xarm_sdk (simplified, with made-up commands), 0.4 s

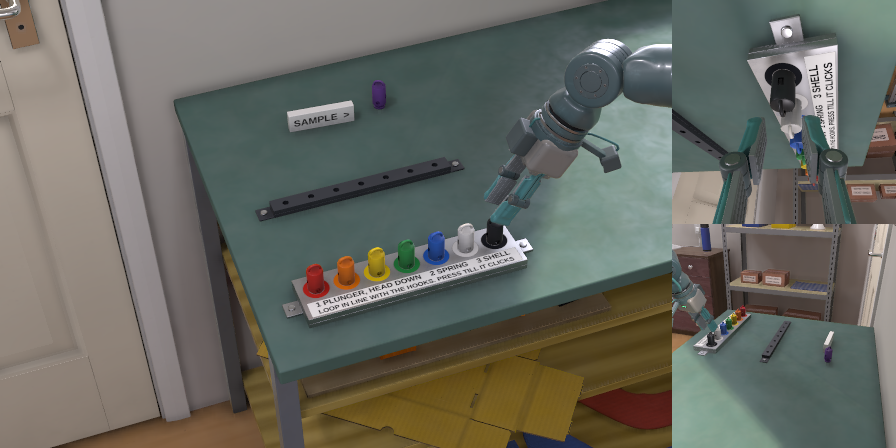R 617 -283 84, 48 -3 -88, -5 100 -6, 28. Base. Camera 864 810 1059, -2 -74 -67, -100 7 -5
arm.set_servo_cartesian([617.5, -283.0, 83.9, -176.2, 28.3, -175.5])
arm.set_gripper_position(249)
base.move(0.0, 0.0, 0.0)

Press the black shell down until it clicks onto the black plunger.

arm.set_servo_cartesian([621.9, -285.1, 81.2, -179.4, 1.2, -166.1])
base.move(0.1, 0.0, 0.0)
